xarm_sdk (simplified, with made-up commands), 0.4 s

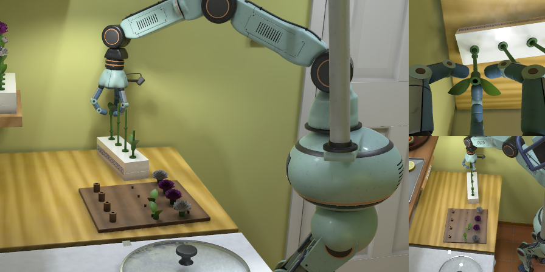R 647 87 141, 2 8 -100, -18 98 8, 26, tips 0 -21 133, 18 11 133, -18 10 133. Base. Camera -255 1771 661, 31 -90 -29, -94 -34 6
arm.set_servo_cartesian([647.3, 86.6, 140.7, 175.6, 2.1, -169.7])
arm.set_gripper_position(153)
arm.move_thumb(0.0, -21.2, 132.8)
arm.move_index(17.8, 10.5, 133.0)
arm.move_middle(-17.7, 10.2, 132.6)
base.move(0.0, 0.0, 0.0)

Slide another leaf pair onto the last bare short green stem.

arm.set_servo_cartesian([647.3, 86.6, 142.5, 174.4, 2.5, -169.0])
arm.set_gripper_position(74)
arm.move_thumb(0.0, -18.0, 133.1)
arm.move_index(9.7, 5.7, 133.2)
arm.move_middle(-11.3, 5.9, 132.7)
base.move(-0.1, 0.1, 0.0)
